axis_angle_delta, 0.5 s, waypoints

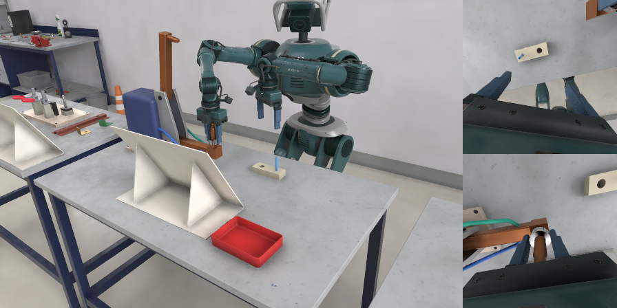R 521 6 127, -1 0 -100, -28 96 0, 39. L 373 155 199, -1 -1 -100, -23 -97 1, 110. Base. Camera 1266 1132 710, -53 -73 -44, -79 61 -6

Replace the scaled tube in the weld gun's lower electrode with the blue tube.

right position: 0.2 0.2 0.0; rotation: 0.00 -0.01 1.00 62.5; gripper: 2.9
left position: 0.0 0.0 0.0; rotation: -0.12 0.99 0.00 0.1
base: 0.0 0.0 0.0
